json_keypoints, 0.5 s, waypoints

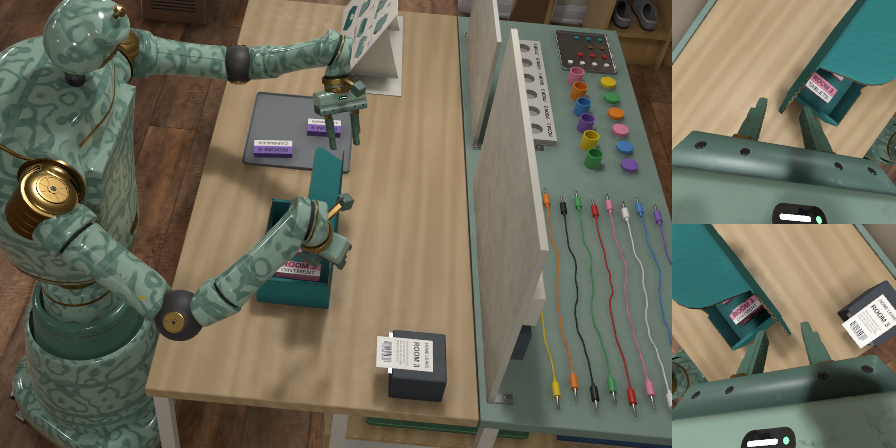R 595 -161 231, 21 40 -89, 90 -44 1, 45. L 603 193 231, 20 -41 -89, -92 -40 -1, 45. Base. Camera 611 -1272 1476, 0 70 -72, 100 7 6
{"right": {"points": [570.0, -209.7, 338.2, 565.9, -146.9, 231.0, 624.1, -175.4, 231.7]}, "left": {"points": [579.9, 243.0, 337.7, 573.6, 180.3, 230.5, 633.2, 206.6, 231.4]}, "base": [0.0, 0.0, 0.000]}

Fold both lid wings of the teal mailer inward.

{"right": {"points": [569.8, -192.2, 305.6, 568.3, -129.3, 198.4, 626.5, -157.9, 200.4]}, "left": {"points": [578.1, 229.0, 305.5, 573.7, 165.7, 198.5, 633.3, 192.0, 200.4]}, "base": [-0.2, 0.0, 0.000]}
